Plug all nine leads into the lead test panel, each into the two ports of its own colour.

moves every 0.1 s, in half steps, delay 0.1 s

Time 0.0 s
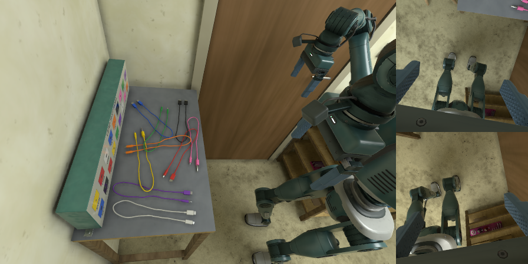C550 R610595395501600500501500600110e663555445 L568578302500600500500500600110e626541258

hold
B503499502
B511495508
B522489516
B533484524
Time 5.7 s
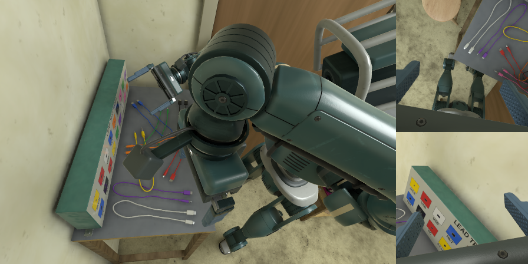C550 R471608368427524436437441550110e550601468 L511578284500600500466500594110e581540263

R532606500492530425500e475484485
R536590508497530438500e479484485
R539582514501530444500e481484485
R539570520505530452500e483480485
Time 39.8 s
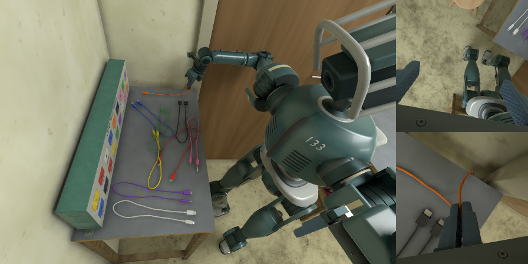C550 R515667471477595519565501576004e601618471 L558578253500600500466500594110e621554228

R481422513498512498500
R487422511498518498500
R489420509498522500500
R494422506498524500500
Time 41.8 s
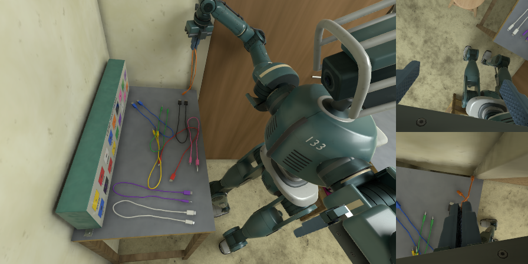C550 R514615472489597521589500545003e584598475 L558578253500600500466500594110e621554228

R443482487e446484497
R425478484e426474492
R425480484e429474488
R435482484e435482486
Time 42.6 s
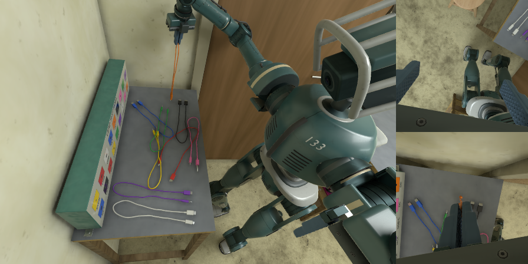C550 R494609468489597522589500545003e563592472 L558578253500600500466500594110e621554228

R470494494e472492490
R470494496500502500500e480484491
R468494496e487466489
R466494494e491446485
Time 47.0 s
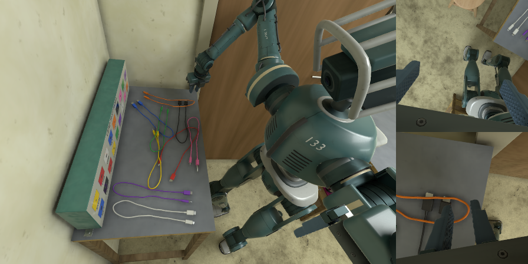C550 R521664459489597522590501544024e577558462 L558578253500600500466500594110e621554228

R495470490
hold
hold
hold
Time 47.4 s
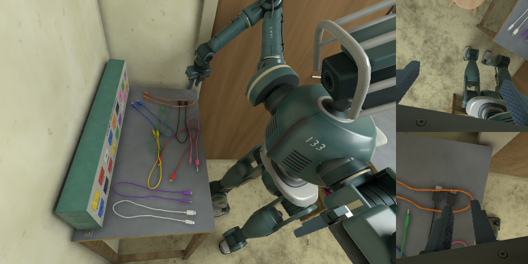C550 R519656456489597521590500544024e580555460 L558578253500600500466500594110e621554228

hold
R498500500e506510508
Re517528521
Re526544530
Re528550532
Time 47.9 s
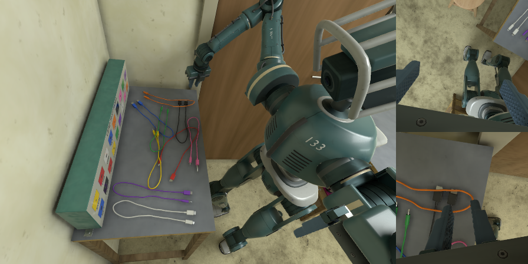C550 R519656456489597521590500544024e582557462 L558578253500600500466500594110e621554228

R500498502e524552529
R498498500502500500500e523552527
Re519552523
R500500500e519552521
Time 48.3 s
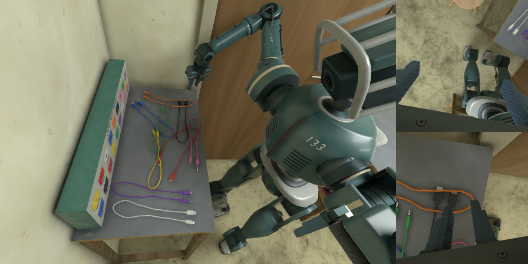C550 R519656456489597522590500544024e587568468 L558578253500600500466500594110e621554228

Re517552519
R500500502e515550517
Re513552515
Re513550513
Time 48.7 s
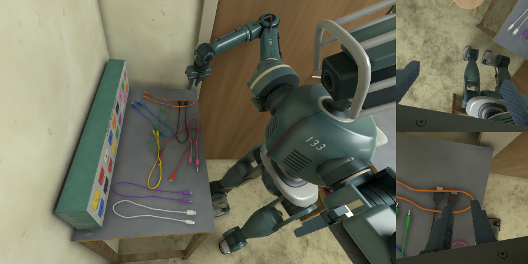C550 R519656456489597521589500545024e590579472 L558578253500600500466500594110e621554228

R498498500e509550511
R498498500e508548508
Re506548506
R500500502e510548507
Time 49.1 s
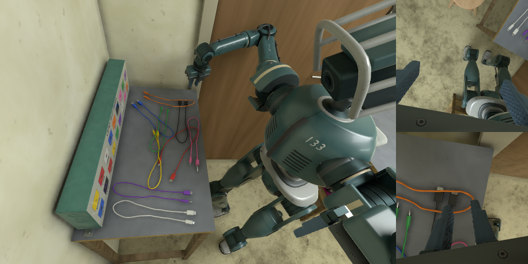C550 R519656456489597521589500545024e592589474 L558578253500600500466500594110e621554228

R500500500502502502500e502548502
R487502479e480534505
R473506450500504502500e448518505
R452508419502508502500e400506502
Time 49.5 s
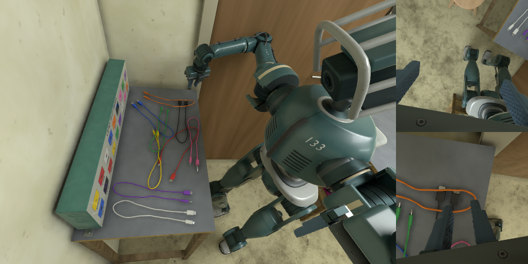C550 R518656453489597522590501544024e592599475 L558578253500600500466500594110e621555228

R440514398502514502500e364510494
R432514384504520502500
R433516382504524502500
R433516380506526502500
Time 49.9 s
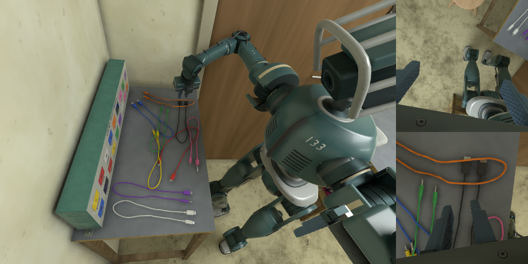C550 R505659432491596526594500533024e566600473 L558578253500600500466500594110e621554228

R433516380506526502500
R433516380506524502500e363510410
R435520382504522502500e380510397
R433522380504516502500e394514388
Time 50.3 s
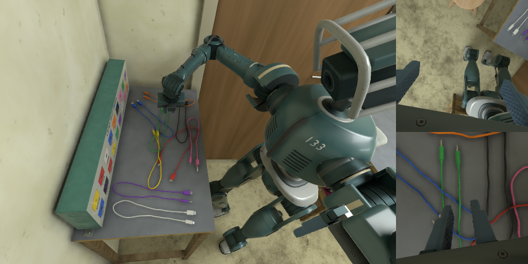C550 R491662408495595532599500516024e534603458 L558578253500600500466500594110e621554228

R435530382502512500500e412518387
R440538392e432518392
R449544407
R464546432
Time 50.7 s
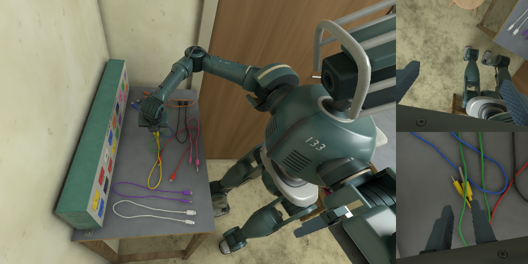C550 R478668385498594534600499508024e515606434 L558578253500600500466500594110e621554228

R475544454
R487532477
hold
R500502500
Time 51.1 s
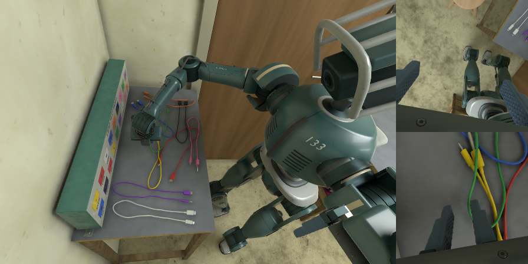C550 R473676377498594534600500508024e510611422 L558578253500600500466500594110e621554228

hold
R500500500
R508506502
R518514507
R518522509
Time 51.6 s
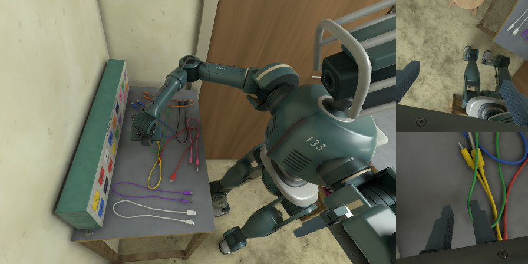C550 R474676377497594533600500509024e511611423 L558578253500600500466500594110e621554228

R510526507500500500497
R504524502
R500518500
R500508498
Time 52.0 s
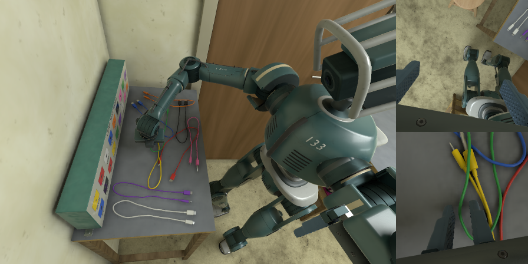C550 R476681378497594534600500508021e512613424 L558578253500600500466500594110e621554228

hold
R500500500500500500479
R500500500
hold
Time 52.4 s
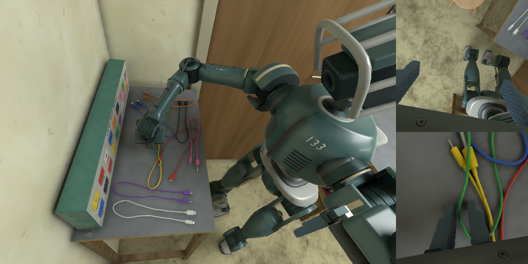C550 R476682378497594533600500508013e512614424 L558578253500600500466500594110e621554228

hold
hold
hold
R504472500498496500500
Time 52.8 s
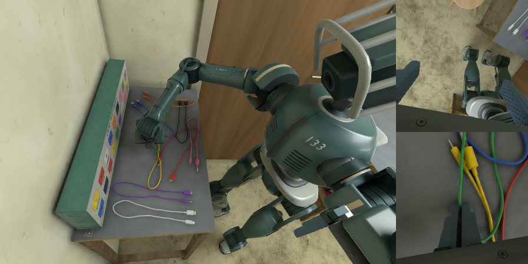C550 R476682378497594533600500508003e512614424 L558578253500600500466500594110e621554228

R514448501498490500500
R538440500498480502500e508466533
R566456500498472500500
R584480497496466498500
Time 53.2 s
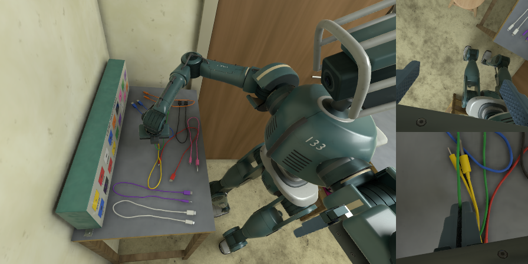C550 R482673378493595532598501519003e512610428 L558578253500600500466500594110e621554228

R588504495496464498500
R582532497496466498500
R568548498496472498500
R546554501498482498500
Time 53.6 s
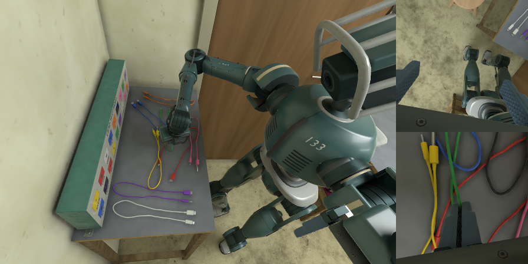C550 R499675377487595527591501542003e516610435 L558578253500600500466500594110e621554228

R524548499498490498500
R508530498
R502512500500498500500
hold
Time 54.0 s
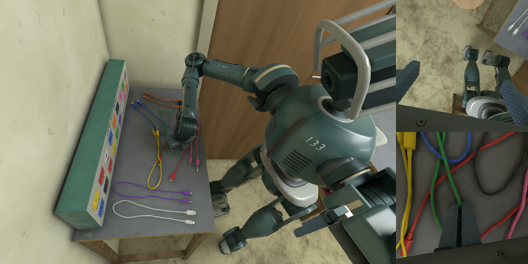C550 R504683377486596525588500548003e517614436 L558578253500600500466500594110e621554228

hold
R500498500500500500517
hold
hold
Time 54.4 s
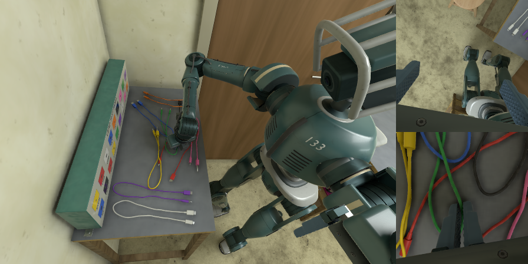C550 R504683378486596525588500548011e517614436 L558578253500600500466500594110e621554228

hold
R498496500
R498474500e498482502
R496448502
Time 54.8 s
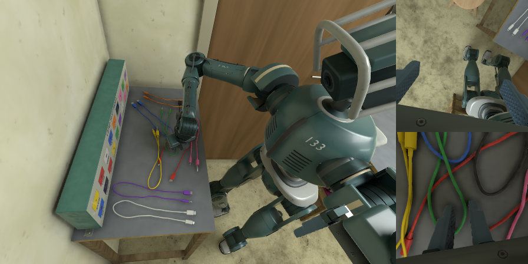C550 R504683377486596525588500548020e517614436 L558578253500600500466500594110e621554228

R483436511502502500500
R465442524506504502500
R432462542516510507500
R407482559521514511500
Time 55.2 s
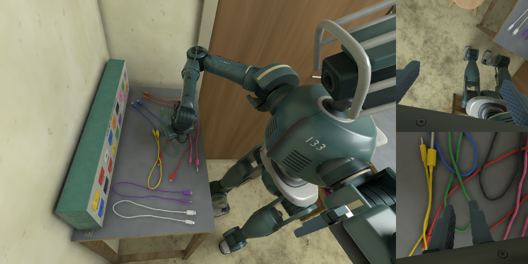C550 R498671381485595528588500547020e518608438 L558578253500600500466500594110e621554228

R402502563523514511500
R415516555520512509500e493500488
R444532535e493506486
R471540516504502502500e496510492
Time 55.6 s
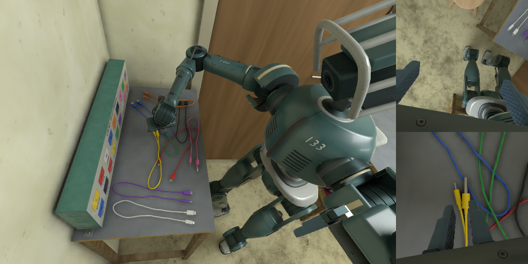C550 R480671393482589543593500538020e517607437 L558578253500600500466500594110e621554228

R492530506
R498512502
hold
R500500500
R498500504500500500489
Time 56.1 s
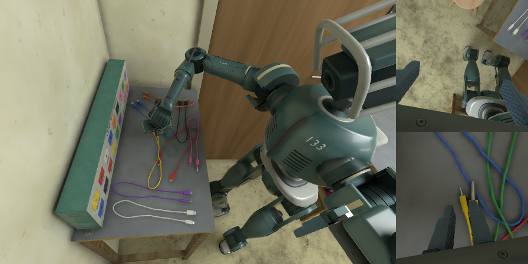C550 R478676394482588543593500538020e516609436 L558578253500600500466500594110e621554228

R491504526500498500500
R481506547502496500500
R481514549
R486520533500498500500
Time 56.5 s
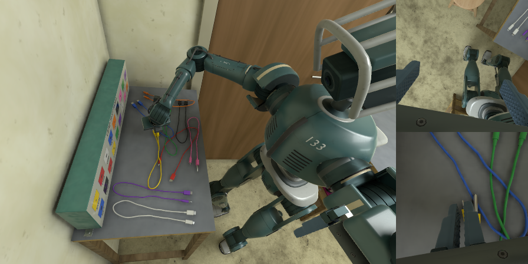C550 R475677400481588544592500539008e518609439 L558578253500600500466500594110e621554228

R495526516
R500526506
R500524500
R500518500500500500534
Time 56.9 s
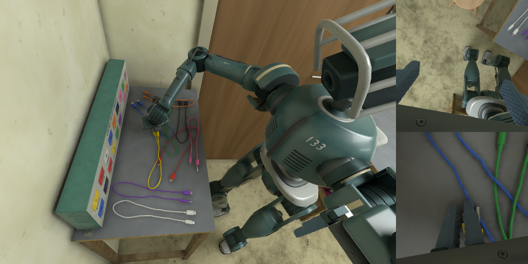C550 R474682403481588543592500540008e520610441 L558578253500600500466500594110e621554228

R500510500
hold
hold
hold
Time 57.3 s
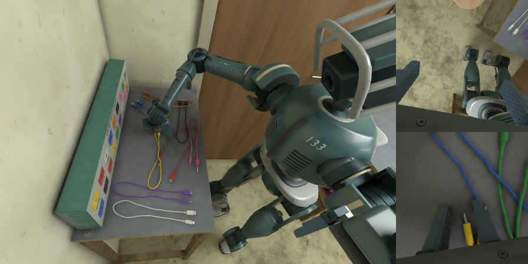C550 R474684403481588543592500540034e519611440 L558578253500600500466500594110e621554228

hold
R504504500500500500474
hold
hold
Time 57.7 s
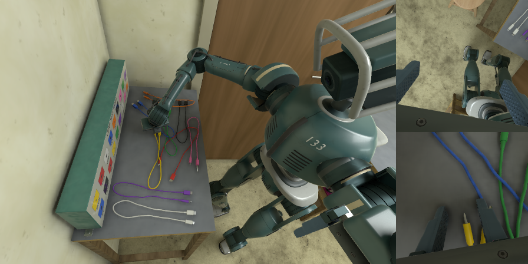C550 R474684403481588544592500540036e519611440 L558578253500600500466500594110e621554228

R498502500
hold
hold
R498502498
R505502486
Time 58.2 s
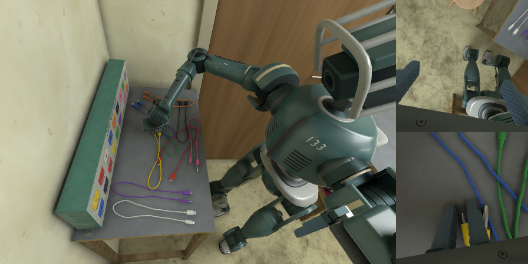C550 R474684403481588544592500540015e519611440 L558578253500600500466500594110e621554228

R512502471
R516504459e485502477
R516508459e485504475
R514508471496500500485e491504483
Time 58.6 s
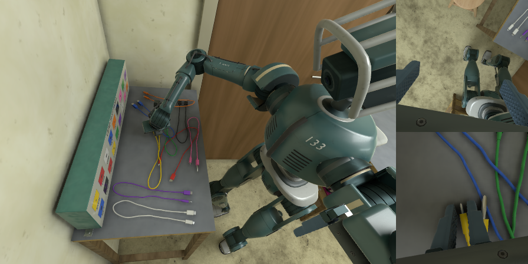C550 R476684399481587544592500539015e518611438 L558578254500600500466500594110e621554228

R509508480496500498500
hold
hold
hold
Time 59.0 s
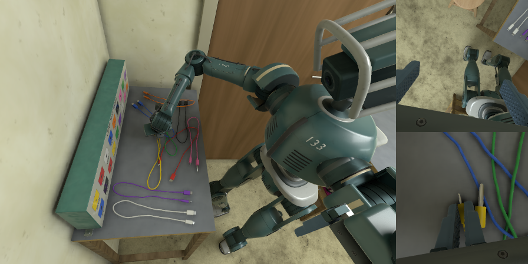C550 R477684396481587545592500539008e517612436 L558578254500600500466500594110e621554228

hold
R500504496496498500510
R500500496498498500507
R502500492
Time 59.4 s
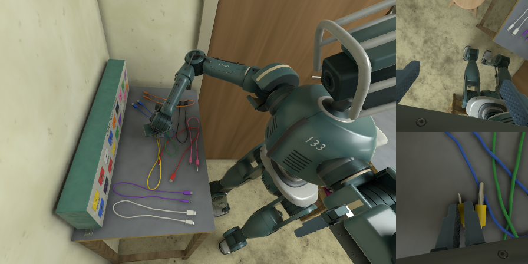C550 R477684396480588544592501540012e517612436 L558578253500600500466500594110e621554228

R507500488
R505504490
R502508496
hold
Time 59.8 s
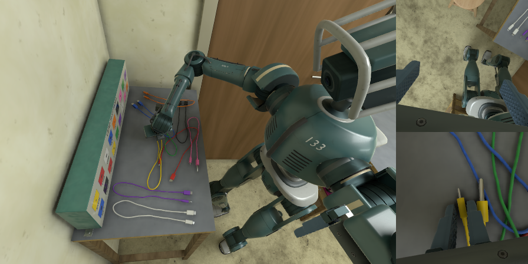C550 R478684394480588544592500540015e516612435 L558578253500600500466500594110e621554228

hold
R500508498498500498485
hold
hold
R500508500
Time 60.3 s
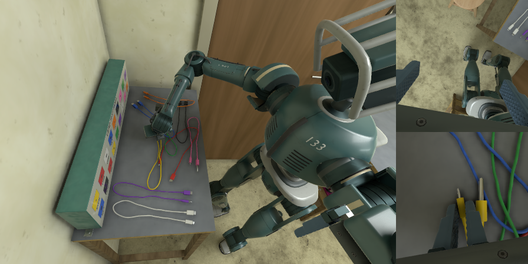C550 R478684394481588544592500540009e516612435 L558578253500600500466500594110e621554228

hold
hold
hold
hold
